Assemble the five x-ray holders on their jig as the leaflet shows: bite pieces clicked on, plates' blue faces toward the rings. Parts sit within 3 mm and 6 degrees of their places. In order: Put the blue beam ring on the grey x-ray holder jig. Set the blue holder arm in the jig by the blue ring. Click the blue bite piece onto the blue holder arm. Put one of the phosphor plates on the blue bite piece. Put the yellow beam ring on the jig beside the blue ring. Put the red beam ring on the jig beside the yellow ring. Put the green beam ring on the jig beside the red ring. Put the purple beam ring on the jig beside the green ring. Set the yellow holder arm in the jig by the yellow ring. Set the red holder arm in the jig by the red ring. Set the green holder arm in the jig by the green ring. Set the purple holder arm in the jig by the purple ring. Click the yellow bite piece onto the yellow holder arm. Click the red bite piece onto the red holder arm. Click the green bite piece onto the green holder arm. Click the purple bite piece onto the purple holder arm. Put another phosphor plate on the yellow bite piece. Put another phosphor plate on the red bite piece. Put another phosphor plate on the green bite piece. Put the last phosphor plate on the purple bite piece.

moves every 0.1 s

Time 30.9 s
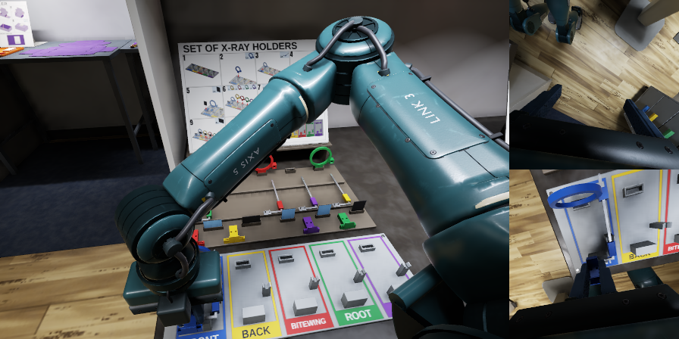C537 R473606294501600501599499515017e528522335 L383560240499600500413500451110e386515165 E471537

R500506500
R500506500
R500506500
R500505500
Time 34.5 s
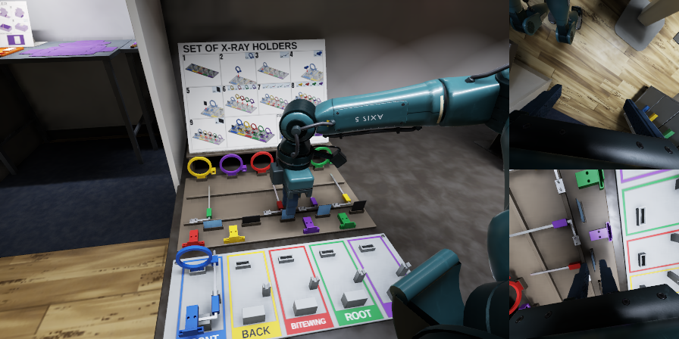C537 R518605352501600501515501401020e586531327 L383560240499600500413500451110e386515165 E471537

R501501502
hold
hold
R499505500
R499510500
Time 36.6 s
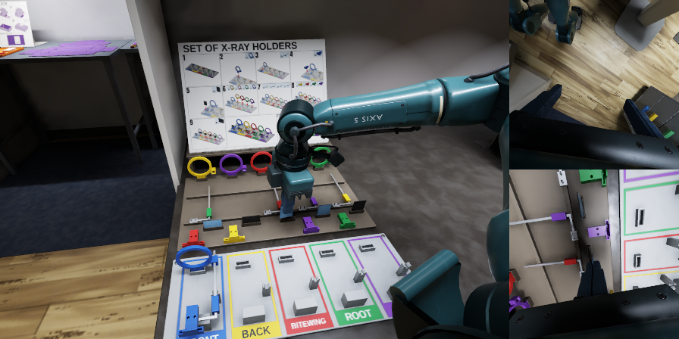C537 R515603349501600501529501404000e585531327 L383560240499600500413500451110e386515165 E471537

R480487472500461500500e487489505
R480491471499457500500
R480493471499456500500
R481495471499456500500
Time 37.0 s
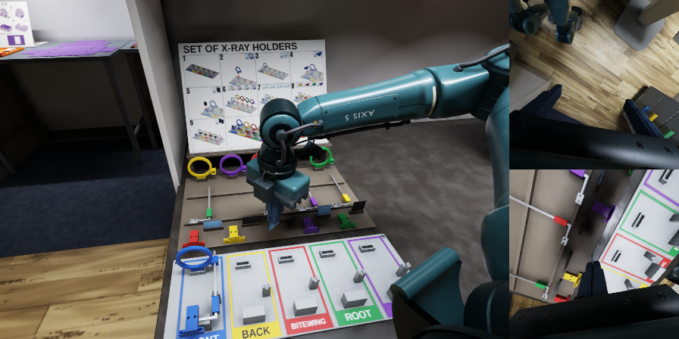C537 R507599337501600501578500438000e579527330 L383560240499600500413500451110e386515165 E471537

R481495472500456500500e481493507
R481495472500456500500e479492507
R480494472499456500500e477492507
R480495472499455500500e476495507
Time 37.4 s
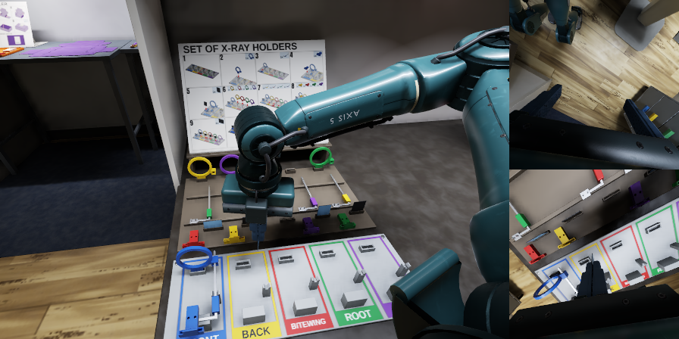C537 R498597325501600501600499498000e570525333 L383561240499600500413500451110e386515165 E471537

R481495473499456500500e475494506
R481495472499456500500e472493505
R481494472499456500500
R481495472499456500500
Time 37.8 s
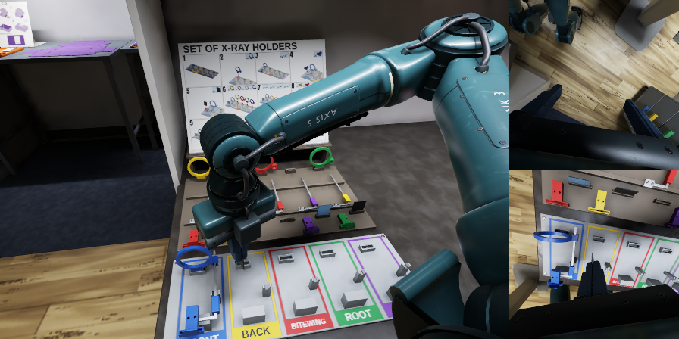C537 R490595313501600501581498559000e558522335 L383560240499600500413500451110e386515165 E471537

R481495473499456501500
R480495472499456501500
R480496471499456500500e465497500
R479500470499458500500e461498498
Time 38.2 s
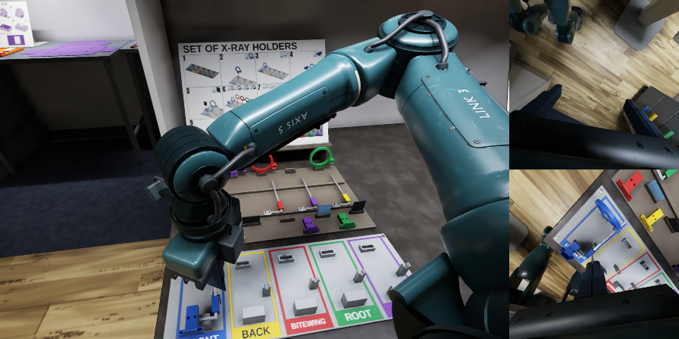C537 R481593301501600501528499596000e544521336 L383560240499600500413500451110e386515165 E471537

R478503470499463500500
R482505476499474501500
R489506484500484501500
R495504492500493501500
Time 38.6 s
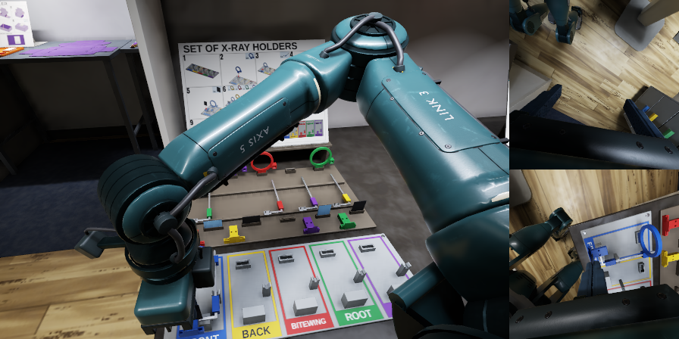C537 R474594291501600501487499599000e531522335 L384560240499600500413500451110e386515165 E471537

hold
hold
hold
R500501500
R500503499
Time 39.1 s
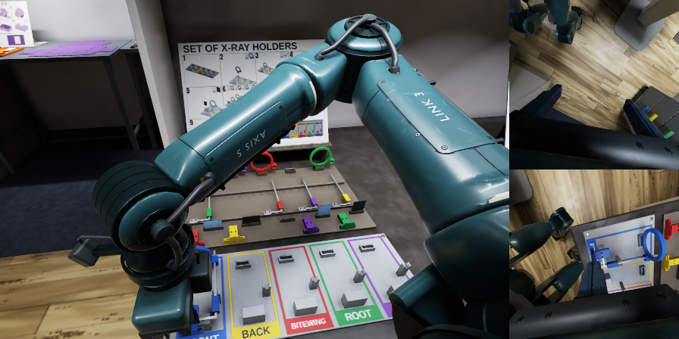C537 R473595290501600501486499599000e530522335 L383560240499600500413500451110e386515165 E471537

R500504499
R500505500
R500506500
R500506500
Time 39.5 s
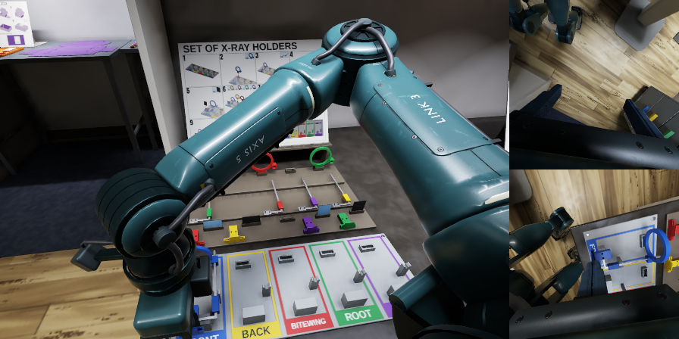C537 R473597290501600501486499599000e529523335 L383560240499600500413500451110e386515165 E471537

R500505499
R500505499
R500505500
hold
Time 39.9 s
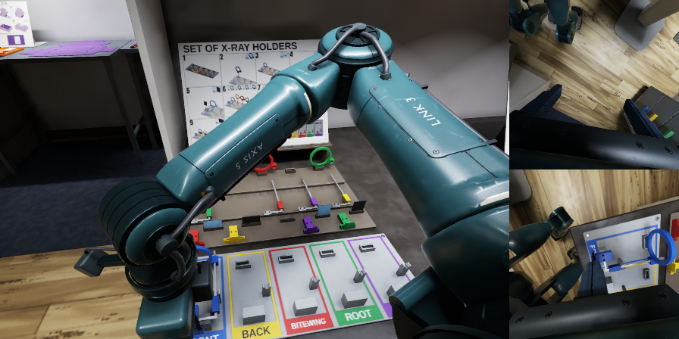C537 R473599289501600501486499599000e529525335 L383560240499600500413500451110e386515165 E471537

R500502500
hold
R500502500
hold
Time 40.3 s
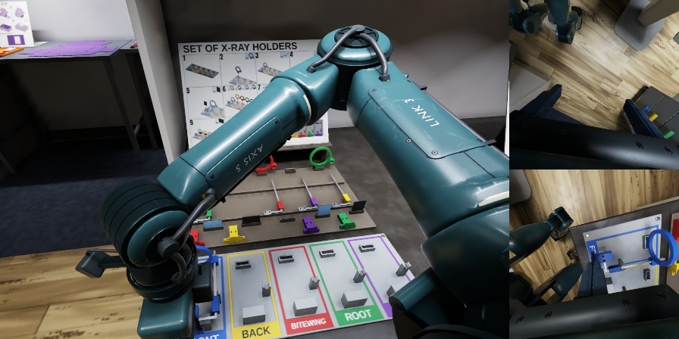C537 R473600289501600501486499599000e529525335 L383560240499600500413500451110e386515165 E471537

R500502500
hold
R500502500
R500503500
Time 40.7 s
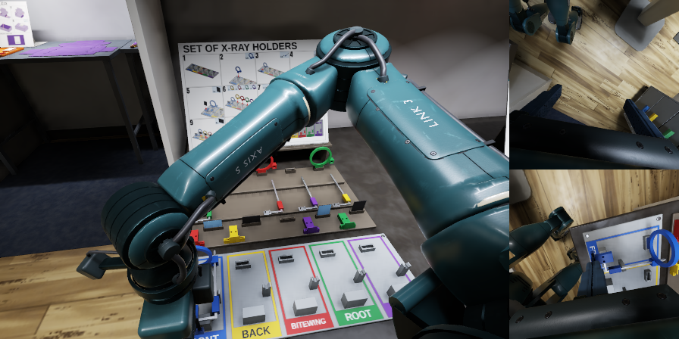C537 R473601289501600501486499599000e528525335 L383560240499600500413500451110e386515165 E471537

hold
R500501501
hold
hold
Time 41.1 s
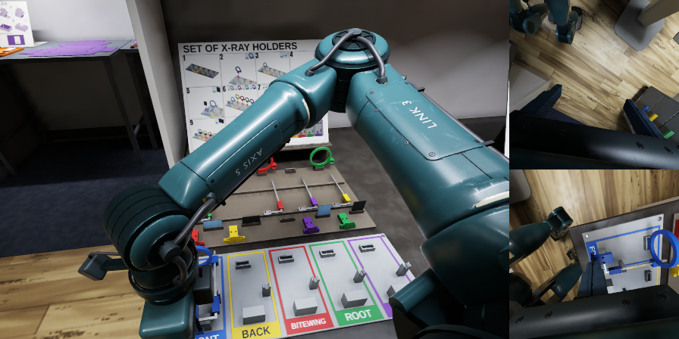C537 R473601290501600501486499599000e528526336 L383560240499600500413500451110e386515165 E471537

R500500500
R500500500500500500516
hold
hold
hold
